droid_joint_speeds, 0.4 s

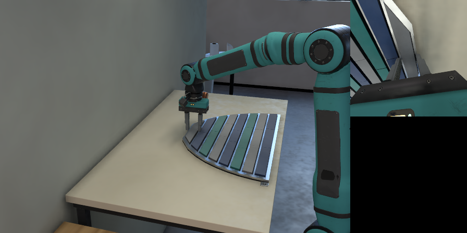R joints 21 4 109 0 67 61, 629 -222 831, 0 0 -100, 99 14 0, 39. Camera 70 1096 1449, 41 -84 -37, -90 -44 -1

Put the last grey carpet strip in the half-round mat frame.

[0.00, -0.02, -0.06, 0.00, 0.09, -0.01, 0.57]
